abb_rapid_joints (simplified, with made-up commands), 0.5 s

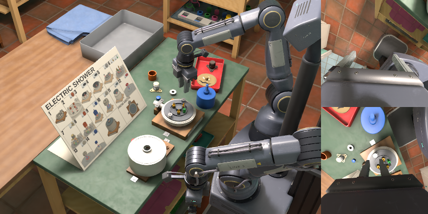R joints -33 26 -6 95 -16 69 150, 425 -64 146, 0 0 -100, -90 43 0, 28. L joints 17 -37 -20 135 -30 70 -2, 129 370 113, 0 0 -100, 42 -91 0, 110. Torso joints 416. Base. Camera -177 1031 1277, 39 -59 -71, -84 -55 0
T_ROB_R: MoveAbsJ [-33.4,25.9,-6.4,95.4,-16.2,68.9,150.2], v10, fine, tool0;
T_ROB_R: g_MoveTo 27.6;
T_ROB_L: MoveAbsJ [17.2,-36.8,-20.2,135.3,-30.2,70.2,-1.8], v10, fine, tool0;
T_ROB_L: g_MoveTo 110.0;
Set_torso [416.3];
Set_base [0.0,0.0,0.0];

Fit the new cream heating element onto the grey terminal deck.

T_ROB_R: MoveAbsJ [-19.4,35.0,3.3,74.9,-20.9,78.9,83.1], v200, fine, tool0;
T_ROB_R: g_MoveTo 44.6;
Set_base [0.1,0.1,0.0];
